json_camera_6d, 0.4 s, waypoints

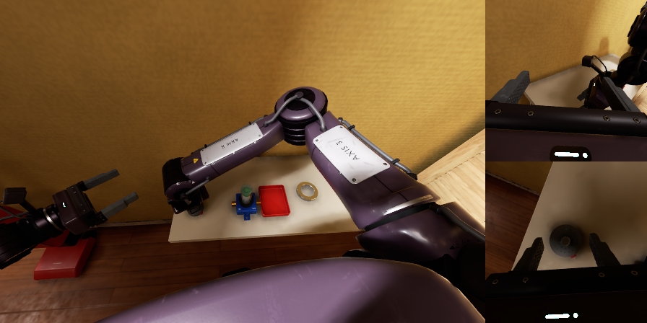R -186 148 613, -22 29 93, 86 -40 32, 70. L -320 62 437, 65 -47 60, 76 46 -47, 110. Base. Camera 640, 0 -63 -78
{"right": {"position": [-0.186, 0.148, 0.613], "rotation": [-0.464, -0.870, 0.163, 0.859, -0.398, 0.322], "gripper": 0.070}, "left": {"position": [-0.320, 0.062, 0.437], "rotation": [0.052, -0.755, -0.654, 0.758, 0.456, -0.467], "gripper": 0.110}, "base": [0.000, 0.000, 0.000]}

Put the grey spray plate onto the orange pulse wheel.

{"right": {"position": [-0.188, 0.158, 0.625], "rotation": [-0.465, -0.870, 0.164, 0.859, -0.398, 0.322], "gripper": 0.036}, "left": {"position": [-0.320, 0.062, 0.437], "rotation": [0.053, -0.755, -0.654, 0.758, 0.457, -0.466], "gripper": 0.110}, "base": [0.000, 0.000, 0.000]}
